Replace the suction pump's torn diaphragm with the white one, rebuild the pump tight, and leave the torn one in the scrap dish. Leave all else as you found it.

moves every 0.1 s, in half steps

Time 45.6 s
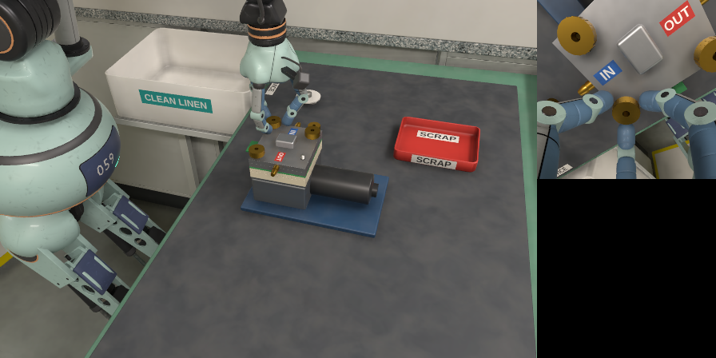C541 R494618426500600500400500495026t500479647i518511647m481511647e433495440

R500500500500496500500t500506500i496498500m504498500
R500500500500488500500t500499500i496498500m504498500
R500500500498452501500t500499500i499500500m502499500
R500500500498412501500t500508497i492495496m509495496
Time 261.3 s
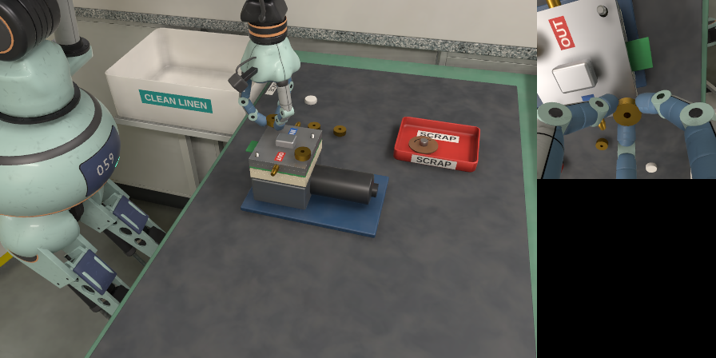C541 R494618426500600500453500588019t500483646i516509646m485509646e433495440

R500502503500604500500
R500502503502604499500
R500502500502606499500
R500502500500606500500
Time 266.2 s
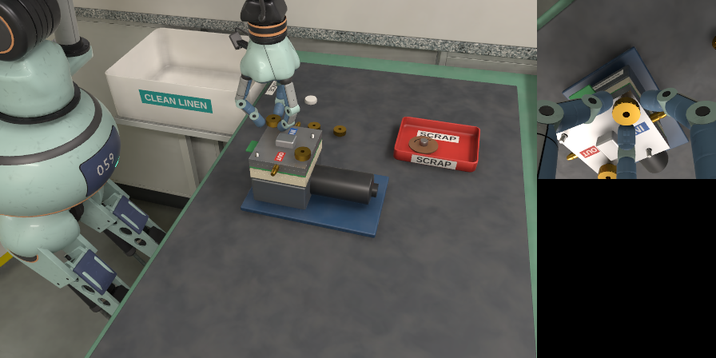C541 R494617426500600500597500525030t500477646i520512646m480512646e433495440

R500500500500392500500
R500500500500390500500
R500500500500390500500
R500500500500390500500
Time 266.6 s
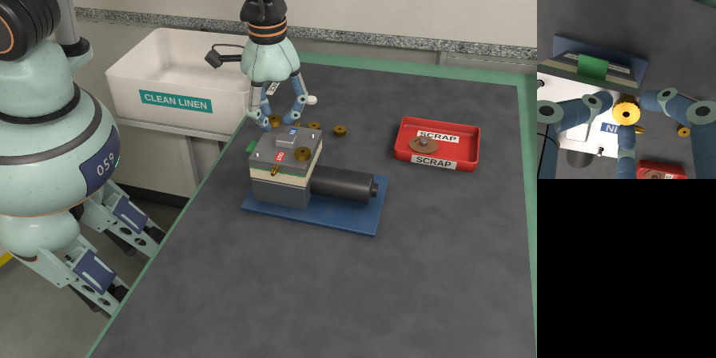C541 R494617426500600500547500588030t500477646i520512646m480512646e432495440

R500500500497390500500
R500498500497388500500
R500498500500390500500
R500500500500390500500
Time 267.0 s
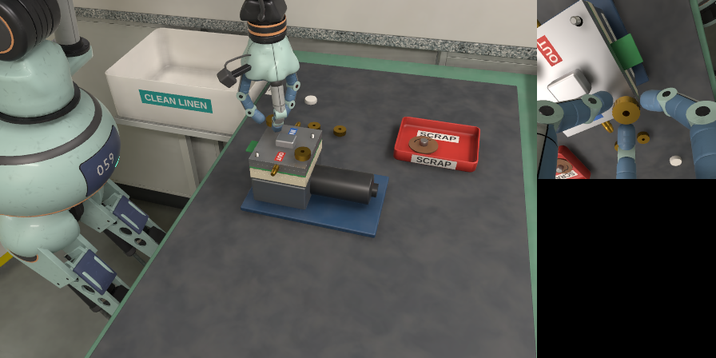C541 R494617426500600500476500597030t500477646i520512646m480512646e432495440

R500500500500388500500
R500500500500390500500
R500500500500402500500
R500500500500442500500
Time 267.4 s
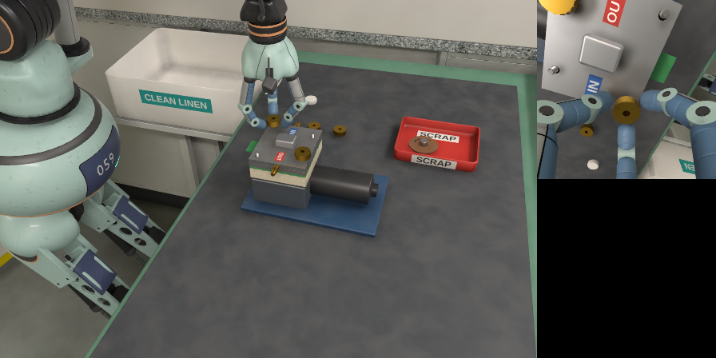C541 R494617426500600500413500550030t500477646i520512646m480512646e432495440

R500500500499480498500
hold
R500500500500500500500
hold
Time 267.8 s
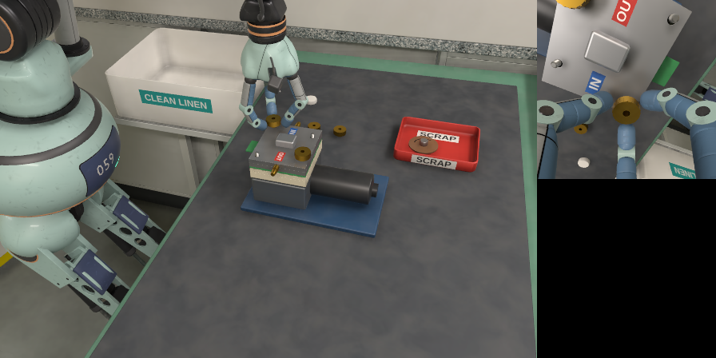C541 R494617426500600500409500542030t500477646i520512646m480512646e432495440

hold
R500500500500502500500t500503500i496498500m504498500
hold
R500500500500504500500t500503500m504498500
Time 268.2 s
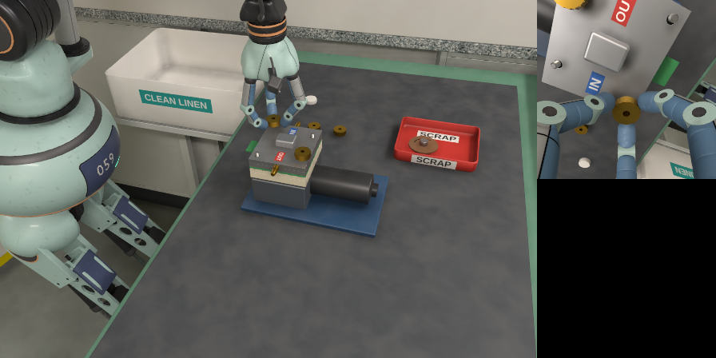C541 R494617426500600500409500542025t500479646i518510646m482510647e432495440

R500500500500512500500t500503501i496498500m504497500
R500500500500550500500t500504501i496498500m502499500
R500500500500588500500t500499500i499500499
R500500500500606500500t500505496i492496495m509494495
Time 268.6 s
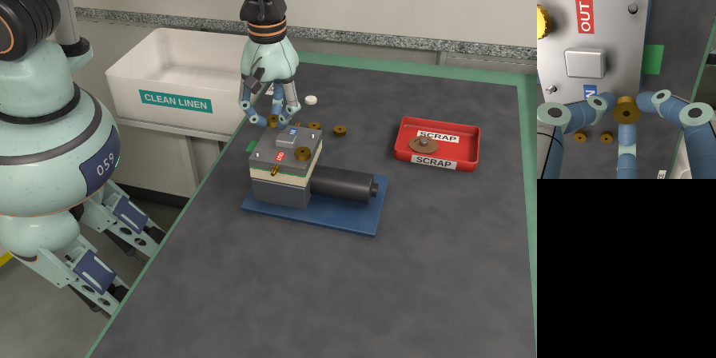C541 R494617426500600500438500579023t500480647i517509647m484510647e432495440

R500500500500610500500t500512494i484492491m516489491
R500500500500610500500t500516492i480490489m520487487
R500498500502610499500m519487488
R500498500502608499500t500514493m518487488
